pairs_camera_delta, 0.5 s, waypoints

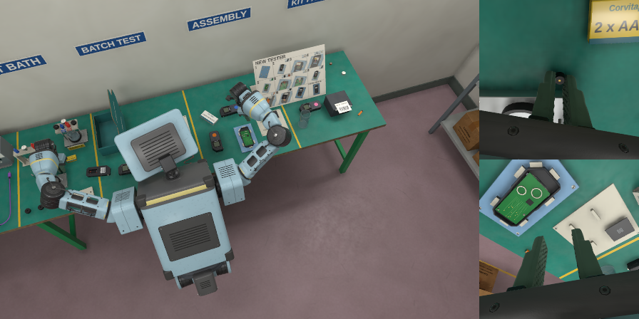R 51 -233 1906, 26 49 83, 19 -87 45, 30. L -961 58 1915, 1 58 81, 100 -4 2, 11. Base. Camera 1733, -1 -46 -89

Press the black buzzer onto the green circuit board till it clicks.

R: position x=+0 y=+0 z=+0 | L: position x=+4 y=-24 z=-47 rotation rx=+0.1 ry=+0.2 rz=+0.4 grip=-3 | base forward=+0 left=+0 turn_left=+0.0
